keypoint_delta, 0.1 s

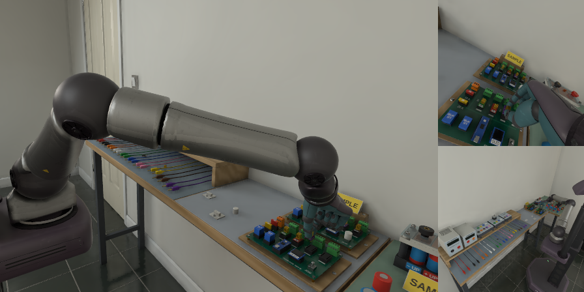R 222 312 520, -7 98 17, 79 -5 61, 0, tips 15 36 124, 16 56 126, 7 45 63, -10 42 56, -22 42 51. Base. Camera 375, 1 24 97, 100 -6 0

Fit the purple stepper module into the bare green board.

R503510495501501499501501499t502513496i502488495m500500500r500500500l501499501 B500500500
